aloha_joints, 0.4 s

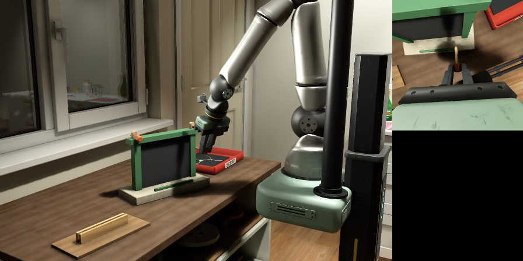R joints -10 1 13 146 -39 22 78, 363 82 162, 33 -11 -94, -33 -94 -1, 19. Torso joints 482. Camera -326 1251 515, 52 -83 -21, -85 -53 0
[-0.180, 0.013, 0.226, 2.551, -0.685, 0.385, 1.361, 0.18, 0.482]

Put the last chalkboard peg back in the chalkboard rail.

[-0.132, -0.134, 0.109, 2.478, -0.358, 0.524, 0.865, 0.00, 0.482]
